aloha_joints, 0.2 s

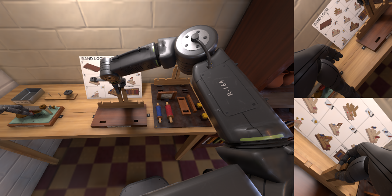R joints 113 4 -119 82 83 -65 92, 580 36 163, -7 3 -100, 98 -19 -7, 9, tips 12 28 106, 18 50 103, 3 50 100, -8 34 52, -18 33 49. L joints 131 99 -109 122 96 -74 0, 402 381 236, 0 0 -100, -91 42 0, 81, tips 13 10 103, 18 -89 104, 3 -90 105, -11 -90 102, -24 -88 86. Torso joints 697. Base. Head -14 46. Camera 131 -18 541, 67 -17 -72, -25 -97 0
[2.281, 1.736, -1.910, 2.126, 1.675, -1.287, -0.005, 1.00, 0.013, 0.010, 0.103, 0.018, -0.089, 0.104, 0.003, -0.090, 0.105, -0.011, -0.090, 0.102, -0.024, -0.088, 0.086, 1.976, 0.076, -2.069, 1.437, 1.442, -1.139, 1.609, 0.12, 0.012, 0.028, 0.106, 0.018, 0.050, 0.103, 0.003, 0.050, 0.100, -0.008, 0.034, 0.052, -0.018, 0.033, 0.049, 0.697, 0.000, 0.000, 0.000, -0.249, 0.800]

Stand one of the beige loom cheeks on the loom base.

[2.283, 1.739, -1.908, 2.128, 1.676, -1.289, -0.006, 1.00, 0.013, 0.010, 0.103, 0.018, -0.089, 0.104, 0.003, -0.090, 0.105, -0.011, -0.090, 0.102, -0.024, -0.088, 0.086, 1.975, 0.079, -2.068, 1.443, 1.438, -1.136, 1.618, 0.00, 0.012, 0.042, 0.101, 0.018, 0.046, 0.101, 0.003, 0.046, 0.099, -0.008, 0.034, 0.053, -0.018, 0.033, 0.049, 0.697, 0.000, 0.000, 0.000, -0.248, 0.800]
